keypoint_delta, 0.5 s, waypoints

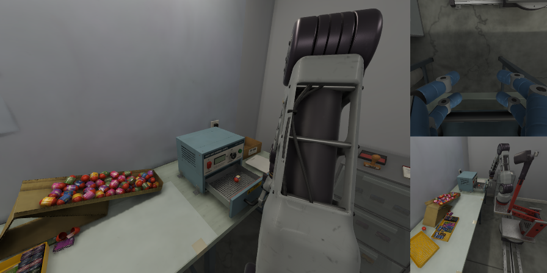R 286 525 482, 0 100 -1, -78 -1 -63, 54, tips 19 -35 146, 18 35 147, -18 35 147, -18 -35 146. Base. Camera 592, 0 38 92, 100 0 0

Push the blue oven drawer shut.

R494500507504500503497500497t500500500i500499500m500500500r500499500 B500500500
